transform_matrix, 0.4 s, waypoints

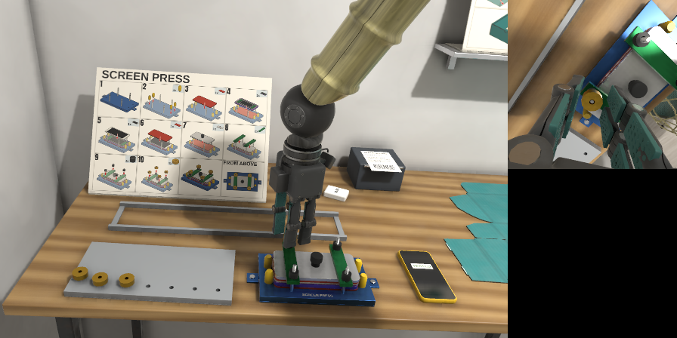R 680 -155 84, 0 1 -100, -99 11 0, 33. Base. Camera 172 249 533, 76 -47 -46, -49 -87 7
matrix: -0.110 -0.994 -0.004 0.680 -0.994 0.110 0.006 -0.155 -0.005 0.004 -1.000 0.084; gripper: 0.033
base: 0.000 0.000 0.000

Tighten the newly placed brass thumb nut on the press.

matrix: 0.704 -0.711 -0.001 0.680 -0.711 -0.704 0.009 -0.156 -0.007 -0.005 -1.000 0.084
base: 0.000 0.000 0.001
